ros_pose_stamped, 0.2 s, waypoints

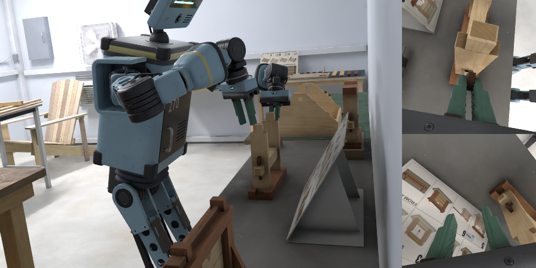R 417 -269 296, 16 9 -98, -81 58 -8, 36. L 415 146 204, 0 -57 -82, -100 2 -1, 9. Base. Camera 739 -1560 561, -33 92 -22, 94 32 -9
right_pose: {position: {x: 0.4166, y: -0.2689, z: 0.2961}, orientation: {x: -0.460, y: 0.883, z: 0.003, w: 0.091}}
right_gripper: {position: 0.0361}
left_pose: {position: {x: 0.4153, y: 0.1463, z: 0.2042}, orientation: {x: 0.665, y: -0.684, z: 0.214, w: 0.210}}
left_gripper: {position: 0.0089}
base: {forward: 0.0000, left: 0.0000, turn_left: 0.000}

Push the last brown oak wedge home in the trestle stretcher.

right_pose: {position: {x: 0.4139, y: -0.2791, z: 0.2971}, orientation: {x: -0.460, y: 0.885, z: 0.004, w: 0.078}}
left_pose: {position: {x: 0.4153, y: 0.1464, z: 0.2042}, orientation: {x: 0.666, y: -0.683, z: 0.214, w: 0.212}}
left_gripper: {position: 0.0002}
